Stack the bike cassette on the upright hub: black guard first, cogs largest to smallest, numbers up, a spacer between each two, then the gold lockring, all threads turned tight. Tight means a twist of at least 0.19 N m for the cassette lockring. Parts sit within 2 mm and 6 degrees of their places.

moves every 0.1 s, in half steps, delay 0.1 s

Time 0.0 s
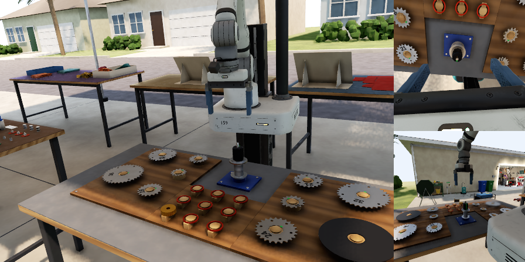C518 R520568490500600500408500539110e535453560

hold
B496500500
B485500500
B472500500
B463500500
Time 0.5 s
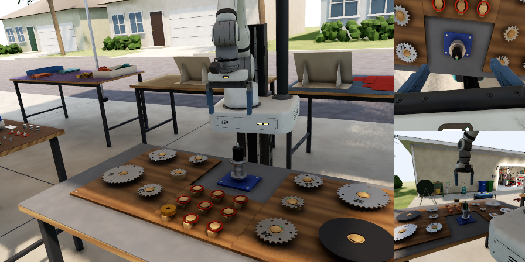C518 R521569492500600501408500539110e536453562

B462500500
B469500499
B482500499
hold
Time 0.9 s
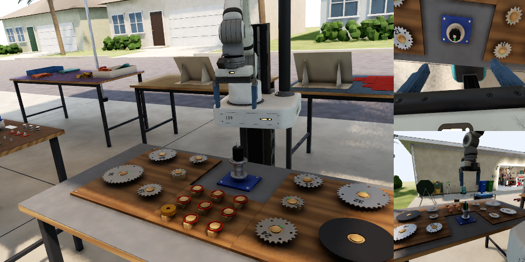C518 R527568506500600500408500539110e541453575

hold
hold
hold
hold
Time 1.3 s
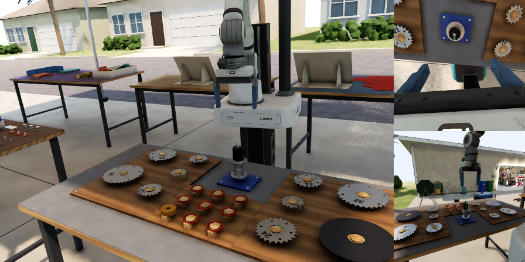C518 R527568506500600500408500539110e542453577

hold
B500500500
hold
hold
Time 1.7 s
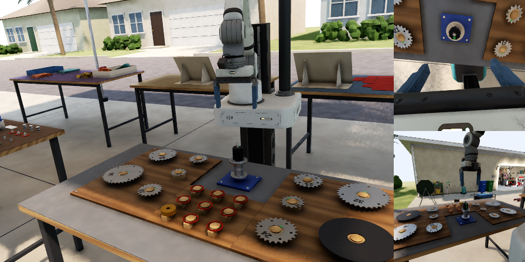C518 R527568506500600500408500539110e542453577

hold
hold
R509496482499500498500
R517498459497502495460
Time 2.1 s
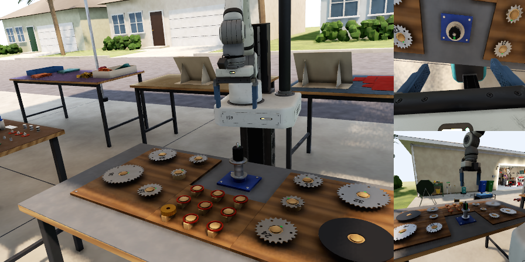C518 R527568506500600500408500539110e542453577

R529512431493508488460
R538530414492514480460
R545544402489516474460
R548552398486516473460
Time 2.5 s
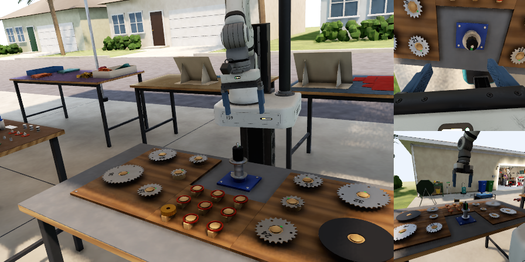C518 R533572492510599496411511544094e541456568

R547556396483516473460
R545556397482518474460
R544558398482518474460
R544560400480518474460
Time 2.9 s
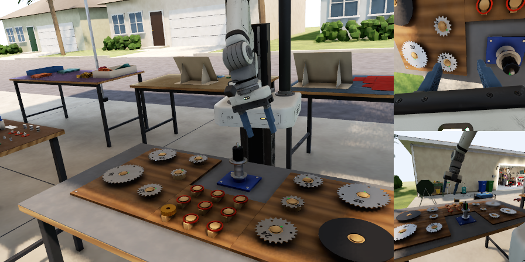C518 R543583471526595484420531552058e539465551

R543562401480518474466
R543560401478518475500
R541562402478518475500
R541564402479518477500
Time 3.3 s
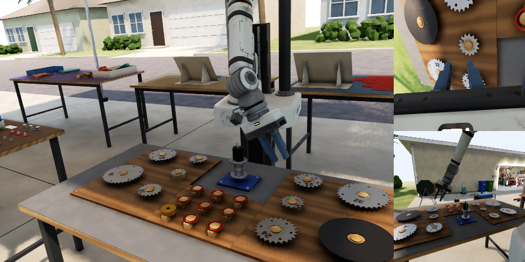C518 R552595451539586468434551555022e537477536

R539566403477518478500
R541566406477518478500
R537566415478516480500
R532562424480514483500
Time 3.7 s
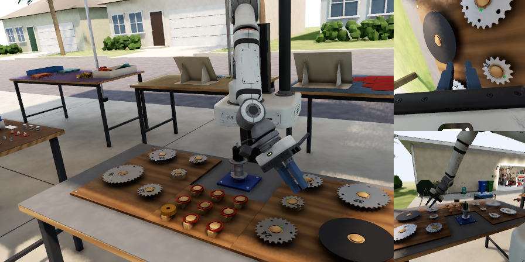C518 R560608432547574451450568554019e538493523

R525554444
R517542464494504497500
R510524484
hold
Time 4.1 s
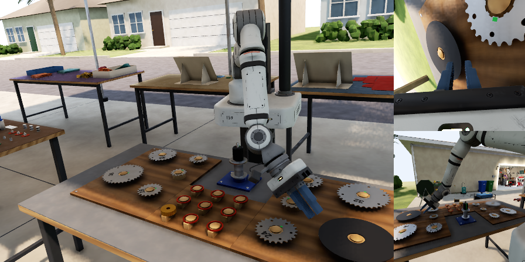C518 R564618422549567444456574551019e540507514

hold
R500498500
hold
R504502495
R512510493
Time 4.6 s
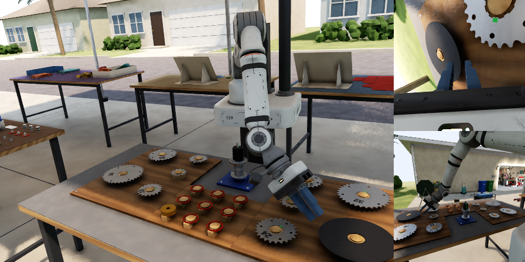C518 R565619422549567444456574551019e540509514

R520516487
R522520482
R521516480
R518510482
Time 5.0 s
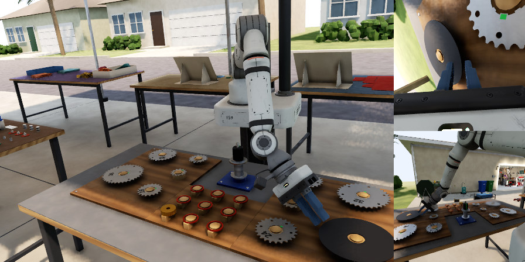C518 R568621419549567444456574551019e542512512

R513504486
R507502492
hold
hold
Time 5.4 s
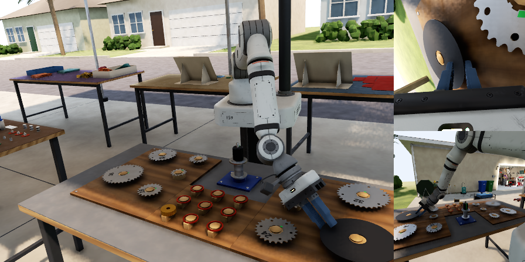C518 R570623416548567444456574551019e544515511

R500498500500500500480
hold
hold
hold
hold
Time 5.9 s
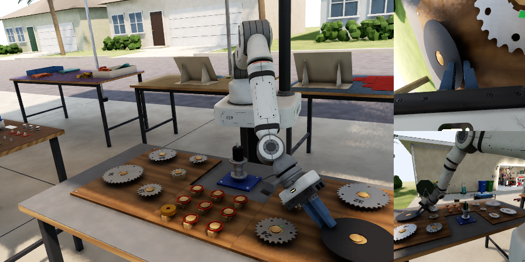C518 R570623416549567444456574551013e544515511

hold
hold
hold
R500502504492500493500
